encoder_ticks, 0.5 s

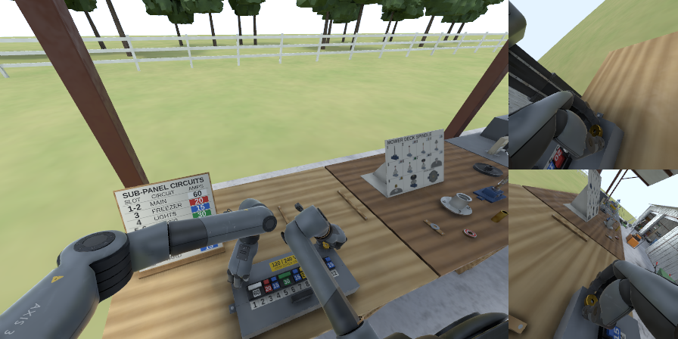R joints -8 10 -6 110 -29 -105 92, 404 -389 75, 0 0 -100, -7 -100 0, 18, tips 18 28 124, 25 63 125, 6 63 125, -14 42 56. L joints 70 10 -84 78 99 -101 -131, 398 -58 76, 0 0 -100, 83 -56 0, 19, tips 17 -28 124, 25 -63 125, 6 -62 125, -14 -43 56. Torso joints 798. Base. Camera 133 -27 706, 75 -24 -61, -30 -95 0
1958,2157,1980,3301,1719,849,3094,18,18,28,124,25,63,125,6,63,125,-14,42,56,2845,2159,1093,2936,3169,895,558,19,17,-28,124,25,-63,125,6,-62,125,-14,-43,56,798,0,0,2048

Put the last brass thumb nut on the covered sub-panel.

1809,2328,1942,3439,1886,1103,2842,33,17,21,124,26,72,125,6,71,125,-14,41,59,2767,2289,1177,3022,3221,1083,937,32,17,-22,124,26,-71,125,6,-71,125,-14,-42,60,798,0,0,2048
